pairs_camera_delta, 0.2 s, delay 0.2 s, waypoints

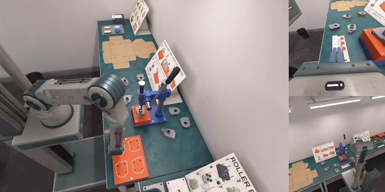R -180 163 937, -19 -39 90, 98 -14 15, 2. Camera 888, 2 -64 -77

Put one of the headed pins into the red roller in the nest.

position x=+83 y=-25 z=-44 rotation rx=+1.5 ry=+4.8 rz=+5.5 grip=-2
